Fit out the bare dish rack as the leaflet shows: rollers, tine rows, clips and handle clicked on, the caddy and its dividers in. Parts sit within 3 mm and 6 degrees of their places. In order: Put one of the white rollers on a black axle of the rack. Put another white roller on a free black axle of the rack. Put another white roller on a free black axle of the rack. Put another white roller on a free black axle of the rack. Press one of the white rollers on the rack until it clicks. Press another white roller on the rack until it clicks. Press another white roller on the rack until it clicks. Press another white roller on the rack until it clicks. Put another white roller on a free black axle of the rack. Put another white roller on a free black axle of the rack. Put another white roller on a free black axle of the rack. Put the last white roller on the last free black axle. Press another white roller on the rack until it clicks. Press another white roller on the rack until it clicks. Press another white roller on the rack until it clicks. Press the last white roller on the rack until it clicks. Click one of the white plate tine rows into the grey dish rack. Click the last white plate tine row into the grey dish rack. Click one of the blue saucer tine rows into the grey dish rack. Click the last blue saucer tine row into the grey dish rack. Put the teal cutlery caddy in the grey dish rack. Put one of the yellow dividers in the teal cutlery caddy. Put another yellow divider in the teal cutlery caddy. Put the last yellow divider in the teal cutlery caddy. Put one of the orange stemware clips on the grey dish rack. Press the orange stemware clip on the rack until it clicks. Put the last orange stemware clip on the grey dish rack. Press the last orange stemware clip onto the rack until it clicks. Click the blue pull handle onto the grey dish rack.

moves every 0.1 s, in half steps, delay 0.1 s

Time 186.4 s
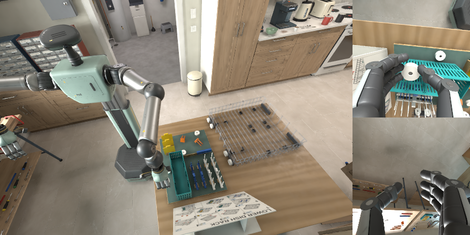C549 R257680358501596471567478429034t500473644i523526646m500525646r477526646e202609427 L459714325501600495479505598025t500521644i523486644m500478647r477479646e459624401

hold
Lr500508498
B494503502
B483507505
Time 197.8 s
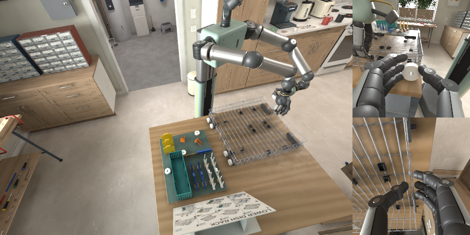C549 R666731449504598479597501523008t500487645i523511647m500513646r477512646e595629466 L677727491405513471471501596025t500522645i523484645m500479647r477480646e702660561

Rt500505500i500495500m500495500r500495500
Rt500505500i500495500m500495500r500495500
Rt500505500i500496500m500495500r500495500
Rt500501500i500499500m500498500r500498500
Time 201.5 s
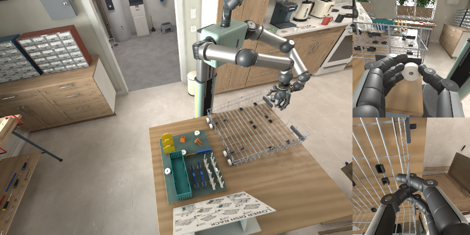C549 R662715448518597483596487523000t500507641i523483637m500515651r477491641e580617452 L663727488405515473473500596025t500522645i523484645m500479647r477480646e702665566

R496492502r500491494 L477500498
L481498498
Ri500499499 L489498501
hold
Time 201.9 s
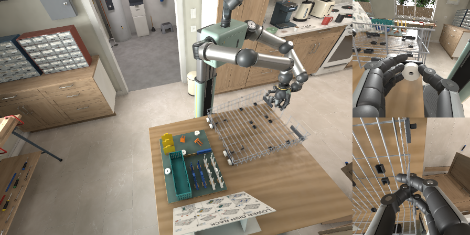C549 R661715448518597483596487523000t500507641i523483638m500515651r477490641e580617452 L660727487405515473473500596025t500522645i523484645m500479647r477480646e701667567

hold
hold
Rm500464482 L495496503t500494498m500504499r500504499
Lt500498500m500501500r500501500
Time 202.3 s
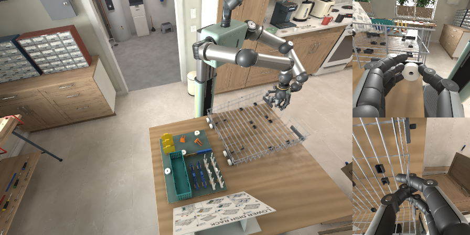C549 R662715448518597483596487523000t500507641i523483637m500515651r477490641e580617452 L660727487405515473473500596025t500522645i523484645m500479647r477479646e701667567

Lt500501500m500499500r500499500
Li500499500
L496498502t500501500i500498500m500499500
Rt500525477 Lt500501500i500498500m500499500r500499500
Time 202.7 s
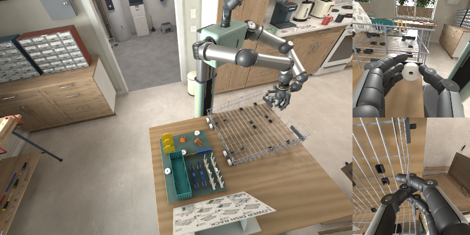C549 R662715448518597483596487523000t500507641i523483637m500515651r477490641e580617452 L660727487405515473473500596028t500524645i523483645m500478647r477478647e701667567

Lt500503500i500496500m500497500r500497500
Rt500525477 L496498502t500507500i500491501m500494500r500493500
Rr500492495 L509496505t500510500i500487501m500491500r500491500
R497496504 L524492509t500508500
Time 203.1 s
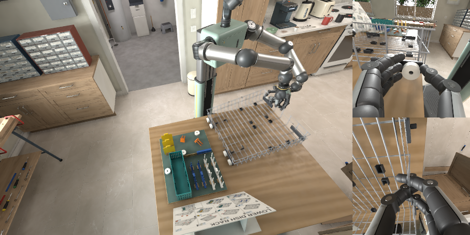C549 R662715448518597483596486523000t500507641i523483637m500516651r477490641e580617452 L660727487405515473473500596036t500528645i523477646m500474647r477473647e701667567

R502512504498502505500 L536490512
R508532503496502511500e546524534 L544490515
R513544505495500513500e556532545 L546490514t500501500
R513544505495500513500i500500501e556542549 L541490512
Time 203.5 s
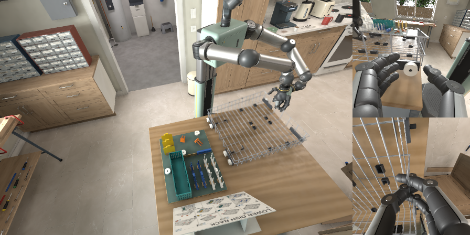C549 R663720448512597482597492523000t500507641i523483637m500516651r477490641e584620455 L670726490405515473473500596048t500534645i523469646m500468647r477468647e702662564

R509536505496500511500e544538543 L519494509
R504524505496500506500e536530539 Li500499501
R502514504497500504500i500499498e523518527 L495496503
R500510504499500503500i500497497e518514520 Li500499500
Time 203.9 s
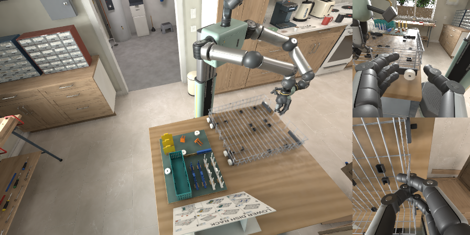C549 R666730449505598480597500524000t500508641i523483638m500516651r477490641e594628464 L674725491405515473473500596048t500534645i523468647m500468647r477468647e702658561

R498504501t500524478i500498498
Ri500499500
hold
hold
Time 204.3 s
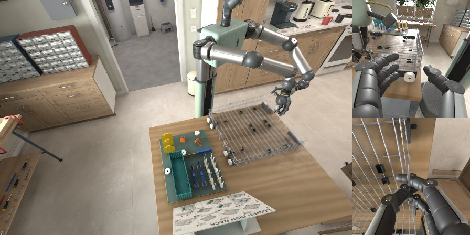C549 R666731449504598480597501524000t500507641i523483638m500516651r477490641e595629466 L674725491405515473473500596048t500534645i523468646m500468647r477468647e702658561

hold
Ri500499499
R492492502
hold
Rr500491494
hold
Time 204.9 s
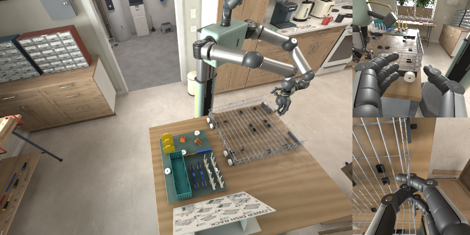C549 R666731449504598480597501524000t500508641i523483638m500516651r477490641e595628465 L674725491405515473473500596048t500534645i523468646m500468647r477468647e702658561

hold
R494496501t500513490m500480493r500495497
Rt500499500i500499500m500499500r500500501
Ri500501500m500500499r500501500
R496494500t500499500m500500499
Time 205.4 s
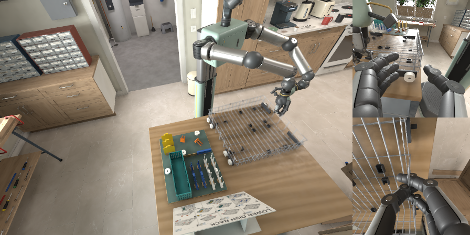C549 R666732449504598480597501524000t500506641i523484639m500518651r477493643e595629465 L674725491405515473473500596048t500534645i523468646m500468647r477468647e702658561

Ri500501499m500500499r500499498
Rt500498500i500502500r500499498
Rt500490502i500514505m500498498r500508501
Rt500481503i500522507m500498497r500515502
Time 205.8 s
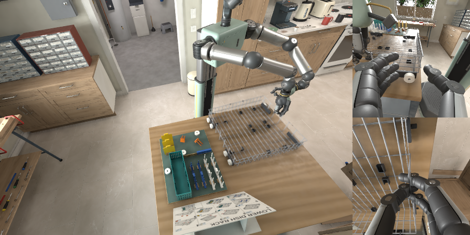C549 R666732449504598480597501523000t500505641i523488639m500518651r477497644e595629465 L674725491405515473473500596048t500534645i523468646m500468647r477468647e702658561

Rt500473503i500529507m500501497r500519502
Rt500477498i500524504m500505498r500520500
Rt500488499i500514501
R496498502t500498499i500505500m500502499r500505500
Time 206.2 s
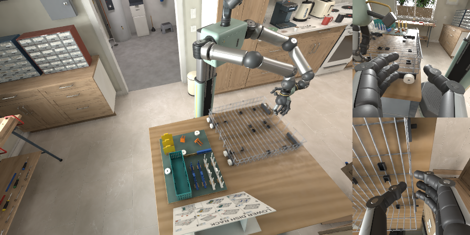C549 R666731449504598479597501523024t500478644i523518646m500520647r477521646e595628465 L674725491405515473473500596048t500534645i523468646m500468647r477468647e702658561

R496484502t500502501r500498501
R496464502t500502501m500498500
R495446503
R495438503
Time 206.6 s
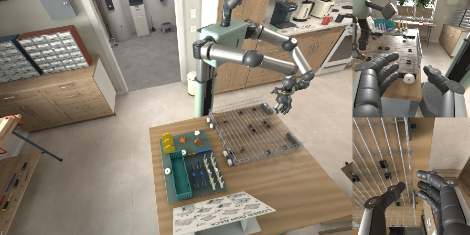C549 R666724449504598479597501523022t500480645i523519646m500519647r477519647e593624464 L674725491405515473473500596048t500534645i523468646m500468647r477468647e702658561

R496440502
R496448502
R496468502
hold
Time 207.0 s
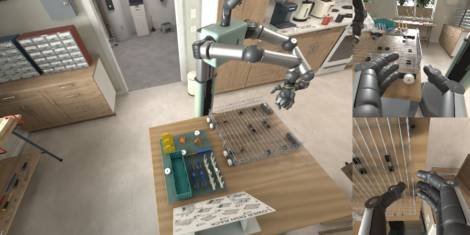C549 R666714449504598479597501524021t500480645i523519646m500519647r477519647e592618464 L674725491405515473473500596048t500534645i523468646m500468647r477468647e702658561

hold
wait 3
R498498501
hold
hold
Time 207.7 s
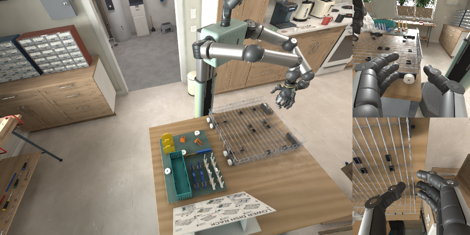C549 R666714449504598479597501523021t500480645i523519646m500518647r477519647e592618464 L674725491405515473473500596048t500534645i523468646m500468647r477468647e702658561

R496498502
hold
R491496500 L495496498497500499500
R466488494499502498500 L490488487492506493500
R438478485e450470455 L484480474484514485500
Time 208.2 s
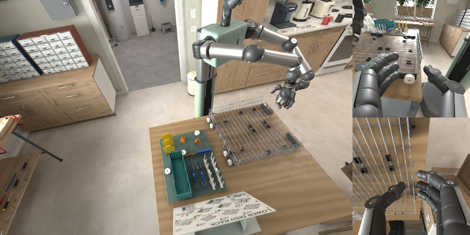C549 R664713449504598479597501523021t500480645i523519646m500518647r477519647e590617462 L674724490405516474475504597048t500534645i523468646m500468647r477468647e702657560

R407470475500504496500e421462435 L474472459475522481500
R387464471500504496500e401462429 L467466449468528475500
R378460471500504496500e387462433 L464464437463534469500
R379460472500504496500e387464447 L464466433460538466500
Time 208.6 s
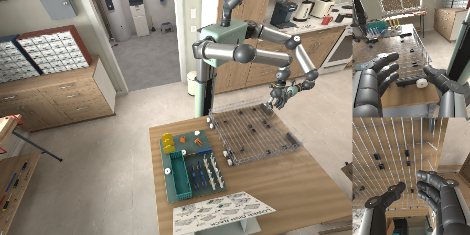C549 R642706442507597478598497521021t500480645i523519646m500518647r477519647e568608447 L668718479405529489497528596048t500534645i523468646m500468647r477468647e700648548

R379458472500506496500 L463474431456540463500
R381460472500506496500 L463482431454540464500
R381460472501504497500 L461488430454540464500
R380460470501504497500e373484484 L461492430456540463500
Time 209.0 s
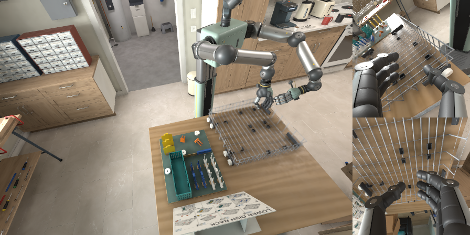C549 R616697435511597477598493517021t500480645i523519646m500518647r477519647e540602438 L661715463415553503536554576048t500534645i523468646m500468647r477468647e691635532

R381462472500504496500e370488495 L460494433457538465500
R381462472500506496500e367484509 L460494433456538463500
R382460473500506496500e369484521 L462494434456538463500
R384458473500504496500e369500528 L462494434454540464500
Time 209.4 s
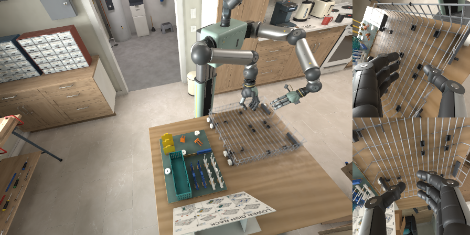C549 R590689428514596477599489513021t500480645i523519646m500518647r477519647e510599440 L653715448434575504569559542048t500534645i523468646m500468647r477468647e681625521

R385460472501504497500e373520530 L463494435454540464500
R391464474501504497500e384532534 L464494437457536465500e453478471
R408470479499504498500 L468492445461532469500e462490476
R433476485499504498500 L474492453466530474500e469490481
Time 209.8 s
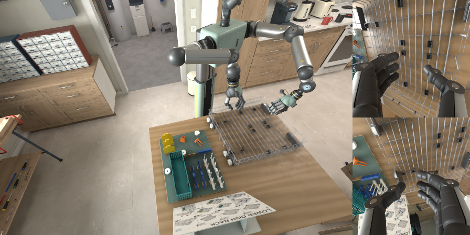C549 R566681422516596476598486511021t500480645i523519646m500518647r477519647e483605448 L645714434455589494589545502048t500534645i523468646m500468647r477468647e671619514

R466484494 L481492465473524480500e473494484
L486494474479518483500
L491496486489510490500
hold
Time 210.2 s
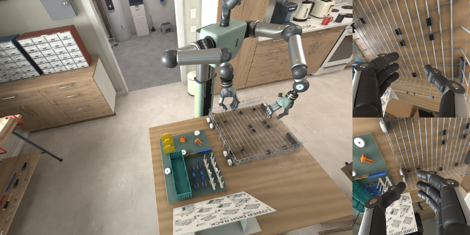C549 R562680421516596476598486510021t500480645i523519646m500518647r477519647e479607450 L642713427465592486593533483048t500534645i523468646m500468647r477468647e667617512

R499498503
hold
hold
hold
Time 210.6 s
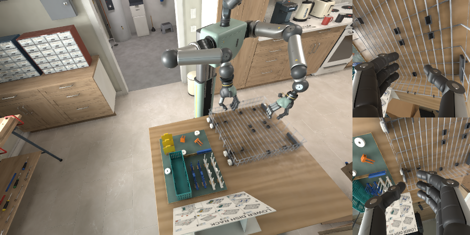C549 R562680421516596476599486510021t500480645i523519646m500518647r477519647e479607450 L641713427465593486593533483048t500534645i523468646m500468647r477468647e667616512

L503498505
R504496505 L507500506
hold
L503498505
hold
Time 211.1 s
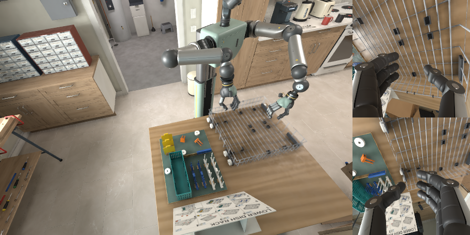C549 R562679421516596476599486510021t500480645i523519646m500518647r477519647e479607450 L642713427465592486593533483048t500534645i523468646m500468647r477468647e668616513

hold
R502498504
R502498504 B499495492
B497485476
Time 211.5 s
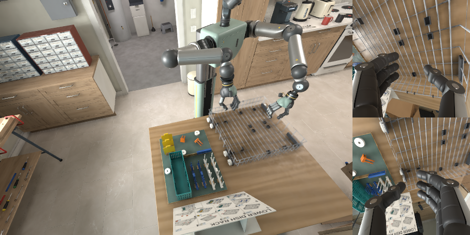C549 R561679421515596476599486509021t500480645i523519646m500518647r477519647e477607450 L641713426464592486593533482048t500534645i523468646m500468647r477468647e667616512

B495474459
B493465446
B491460438
B490459436
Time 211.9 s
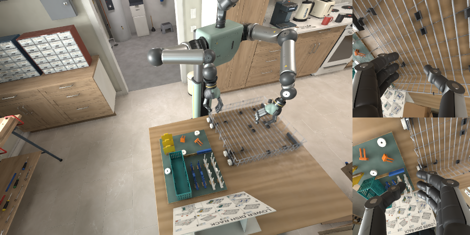C549 R525680418512596474599486494021t500480645i523519646m500518647r477519647e447607460 L605713411463592491589533468048t500534645i523468646m500468647r477468647e644616492

B491461438
B492467446
B494476461
B497486477
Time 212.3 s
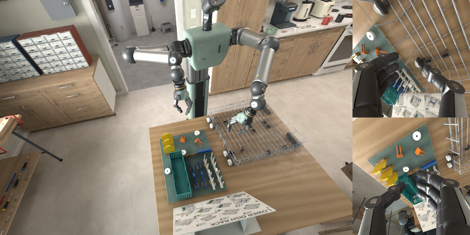C549 R487680421508596472596485478021t500480645i523519646m500518647r477519647e418606475 L564713402463593497583532455048t500534645i523468646m500468647r477468647e617616475

B500494488
B503491484
B505480470
B507469454
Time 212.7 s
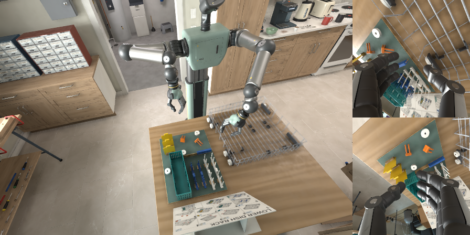C549 R478679422505596472595487472021t500480645i523519646m500518647r477519647e408606480 L554713398461592499580534450048t500534645i523468646m500468647r477468647e607617468

B508461442
B508456435
B508456436
B508461442
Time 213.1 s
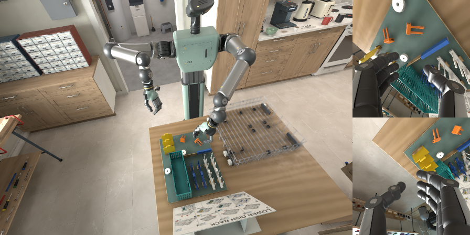C549 R432680428501596472588486455021t500480645i523519646m500518647r477519647e379607498 L502713390463593507569533436048t500534645i523468646m500468647r477468647e572616448

B506470453
B504479466
B502490484
L506498501499500502500
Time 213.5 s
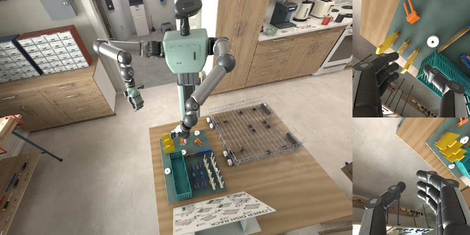C549 R411679435498596471583486446021t500480645i523519646m500518647r477519647e365606509 L477713390464593511562532429048t500534645i523468646m500468647r477468647e552616441

hold
hold
hold
hold
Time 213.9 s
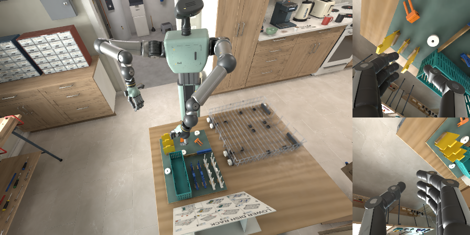C549 R412679435498596472583486446021t500480645i523519646m500518647r477519647e365607509 L479713390463592510562533429048t500534645i523468646m500468647r477468647e552616441

L503520504
L513544506
L521564508500498500500e506552492
L521570506
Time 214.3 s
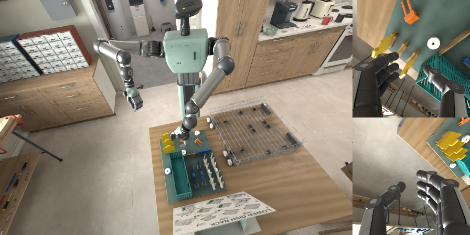C549 R411679435498596471583486446021t500480645i523519646m500518647r477519647e365607509 L480722390463592510562533429048t500534645i523468646m500468647r477468647e553622440

L517566506
L510552507
L505528507
R503498504
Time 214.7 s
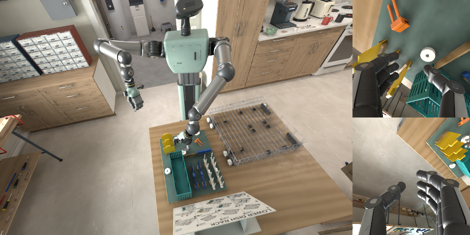C549 R412680435498596471583486446021t500480645i523519646m500518647r477519647e365607509 L482733391463592510563533429048t500534645i523468646m500468647r477468647e553630439

hold
hold
hold
hold
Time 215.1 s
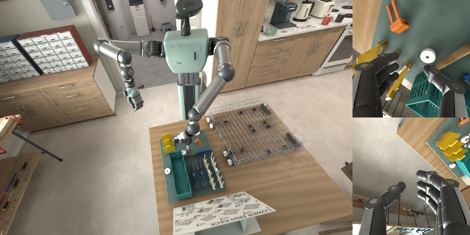C549 R412679435498596471583486446021t500480645i523519646m500518647r477519647e365607509 L482733391463592510563533429048t500534645i523468646m500468647r477468647e553630439

L496520507500498500500
L493542510
L494548508
L500536504
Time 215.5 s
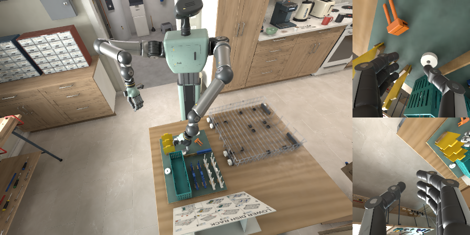C549 R412679435498596471583486446021t500480645i523519646m500518647r477519647e365607509 L481740392463593510563533430048t500534645i523468646m500468647r477468647e551635439

L503520504e490526502
L504508504t500501500e495516502
L512506508e506516501
L518506509
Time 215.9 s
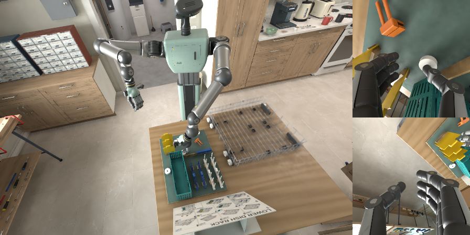C549 R412679435498596471583486446021t500480645i523519646m500518647r477519647e365607509 L481742392463593509563532430046t500531644i523468646m500468647r477468647e551638440

L525504508t500503501
L527504509t500505501
Lt500506501
L511500505t500507501
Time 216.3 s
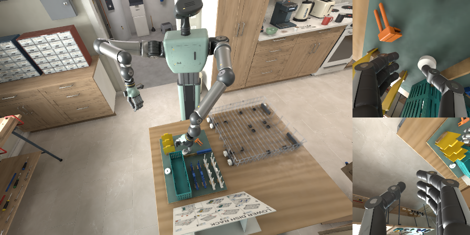C549 R412679435498596471583486446021t500480645i523519646m500518647r477519647e365607509 L484742393463593509563532429045t500530644i523468646m500468647r477468647e555638439

L507488504t500508501
L505472503
L504460502t500503501
L503462504t500499500
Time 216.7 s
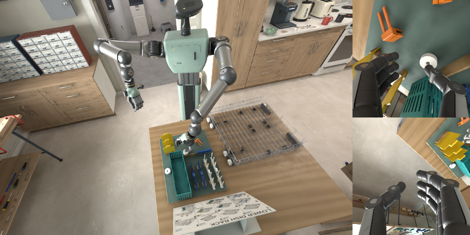C549 R412680435498596472583486446021t500480645i523519646m500518647r477519647e365607509 L485738393463593510563532430051t500537645i523468646m500468647r477468647e557634439

L503474504t500497500
hold
hold
hold
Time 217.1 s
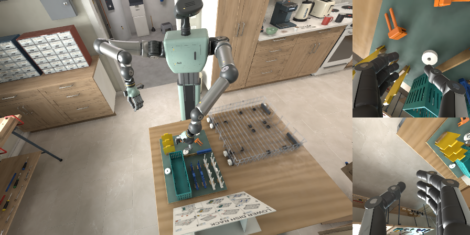C549 R412679435498596471583486446021t500480645i523519646m500518647r477519647e365607509 L485735393463593510563533430049t500534645i523468646m500468647r477468647e558632439

L502472501499494497500
L504446500499488493500
L507442499501480489500
L509458500503472486500
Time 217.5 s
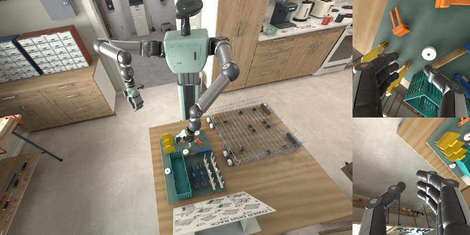C549 R412679435498596471583486446021t500480645i523519646m500518647r477519647e365607509 L486727392467594507571529436049t500534645i523468646m500468647r477468647e559627439

L508478497503466481500
L507492495504464479500
L509500496504464479500
L509504496503464481500
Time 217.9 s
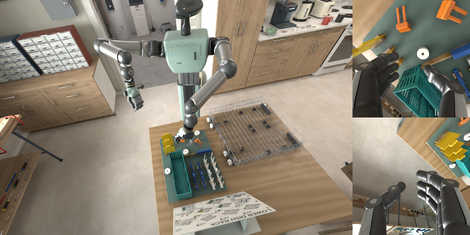C549 R412680435498596471583486446021t500480645i523519646m500518647r477519647e365607509 L487724391480598502589519458049t500534645i523468646m500468647r477468647e553625440

L510524498503464481500
L510544498502468483500
L508552497501474485500
L505548498500478487500
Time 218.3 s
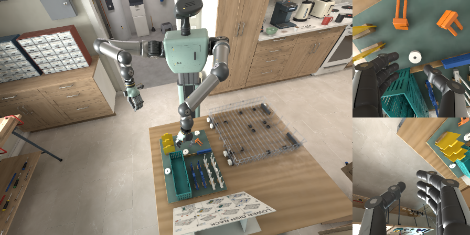C549 R412679435498596471583486446021t500480645i523519646m500518647r477519647e365607509 L489733390492600501598508481049t500534645i523468646m500468647r477468647e543631441

L504530500
L504508502499496497500
hold
hold
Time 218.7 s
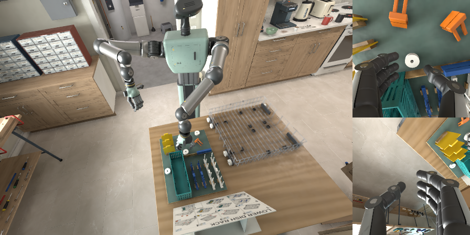C549 R412680435498596471583486446021t500480645i523519646m500518647r477519647e365607509 L489737389496600501599504487049t500534645i523468646m500468647r477468647e539635442

L503498504
hold
L502512505
L504538509499502502500
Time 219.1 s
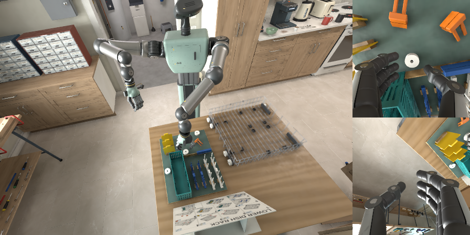C549 R412679435498596471583486446021t500480645i523519646m500518647r477519647e365607509 L489738389496600501599504486049t500534645i523468646m500468647r477468647e538635442

L506552510
L504550504500502500500
L503534504
R501498503 L500514504
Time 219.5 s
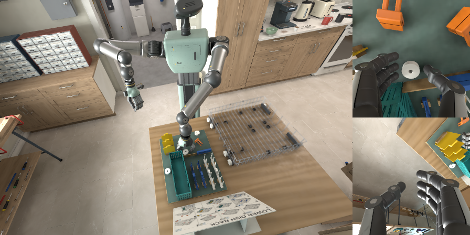C549 R412679435498596471583486446021t500480645i523519646m500518647r477519647e365607509 L490748390496600501599504485048t500534645i523468646m500468647r477468647e536642443

hold
L503504504
L503504504
hold
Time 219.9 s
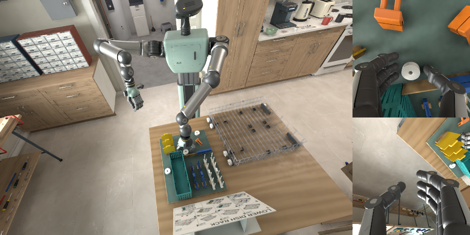C549 R412679435498596471583486446021t500480645i523519646m500518647r477519647e365607509 L490748390496600500599504485048t500534645i523468646m500468647r477468647e536643443

hold
Lt500497500i500503500m500504500r500504500
L503502504t500493500i500507500m500508500r500507500
Lt500490500i500510500m500511500r500510500
L500504504t500488500i500510500m500506500r500505500
